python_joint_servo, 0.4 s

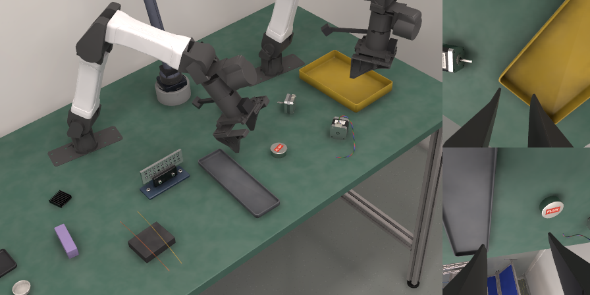R joints 44 21 88 42 89 16, 372 21 96, 34 35 -87, -49 86 15, 75. L joints -24 15 90 79 85 14, 329 394 116, -2 -10 -99, -62 78 -7, 37. Camera 1471 -548 1190, -67 31 -67, 48 87 -8
right.servo_j([0.767, 0.362, 1.540, 0.728, 1.557, 0.286])
right.gripper.move(0.075)
left.servo_j([-0.424, 0.263, 1.565, 1.374, 1.487, 0.239])
left.gripper.move(0.037)

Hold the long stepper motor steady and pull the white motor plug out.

right.servo_j([0.925, 0.511, 1.451, 0.521, 1.616, 0.262])
left.servo_j([-0.305, 0.380, 1.427, 1.393, 1.442, 0.543])
left.gripper.move(0.030)
